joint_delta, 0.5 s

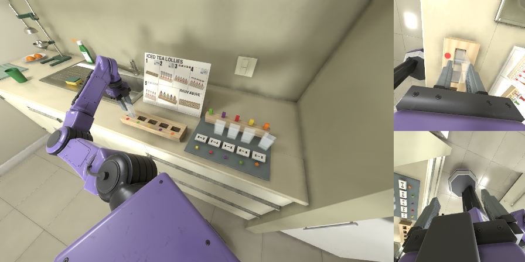R joints 150 63 73 120 79 139 -138, 327 -232 319, 0 0 -100, -57 -82 0, 94. L joints 120 118 85 84 19 141 24, 217 726 107, 0 -1 -100, 91 41 0, 31. Torso joints 755. Head 46 50. Camera 103 56 567, 44 47 -77, 72 -69 0

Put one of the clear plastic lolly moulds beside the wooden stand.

R499499500500500499501500 L535515454503509462523496
